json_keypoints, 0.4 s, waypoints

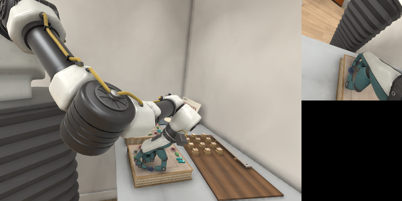R 248 -401 38, 0 0 -100, -49 87 0, 17, tips 17 24 106, 17 68 108, 7 45 63, -10 43 56, -22 42 51. Base. Camera -144 -680 398, 78 59 -23, 61 -79 5
{"arm": {"points": [248.2, -401.0, 157.6, 257.2, -417.1, 37.6, 239.1, -384.8, 37.6], "thumb": [17.5, 24.4, 106.3], "index": [17.4, 68.0, 108.4], "middle": [6.7, 44.8, 62.7], "ring": [-10.3, 42.9, 55.8], "little": [-22.2, 42.3, 50.6]}, "base": [0.0, 0.0, 0.000]}

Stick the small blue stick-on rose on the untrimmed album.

{"arm": {"points": [249.4, -399.6, 167.4, 257.8, -414.7, 47.3, 240.8, -384.4, 47.4], "thumb": [17.4, 25.8, 106.4], "index": [17.2, 67.5, 107.6], "middle": [6.7, 44.5, 70.2], "ring": [-10.3, 40.7, 62.1], "little": [-21.2, 40.1, 56.8]}}
